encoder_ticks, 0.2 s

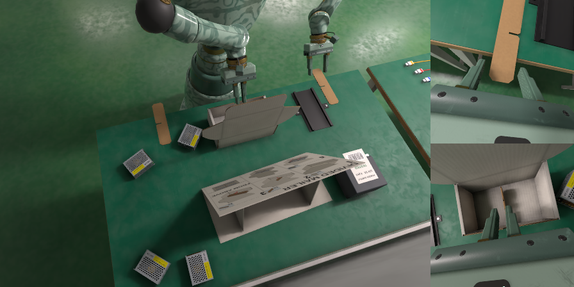R joints 104 9 -127 116 -157 81 100, 445 -36 932, 56 1 -83, 1 -100 0, 14. L joints -5 81 -53 123 -10 -47 -66, 310 380 808, 65 -1 -76, 0 -100 2, 62. Torso joints 368. Base. Camera 946 -296 1737, -41 14 -90, 27 96 3
3230,2154,603,3364,259,2974,3185,14,1986,2970,1446,3451,1933,1511,1301,62,368,0,0,2048

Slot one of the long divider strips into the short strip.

3230,2153,603,3364,259,2974,3185,14,1986,2971,1447,3451,1934,1512,1301,39,368,0,0,2048
